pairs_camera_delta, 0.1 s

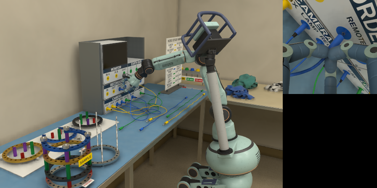R -115 -29 1795, -62 57 54, 19 -56 81, 1, tips 0 -9 133, 5 3 130, -8 6 134. Base. Camera 606, 0 -96 -28

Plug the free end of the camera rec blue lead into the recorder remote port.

position x=-4 y=-1 z=+3 rotation rx=+0.3 ry=-1.2 rz=+0.4 grip=-1 thumb thumb_x=+0 thumb_y=+9 thumb_z=-7 index index_x=-7 index_y=-4 index_z=-5 middle middle_x=+11 middle_y=-8 middle_z=-9 | base forward=+0 left=+0 turn_left=+0.0
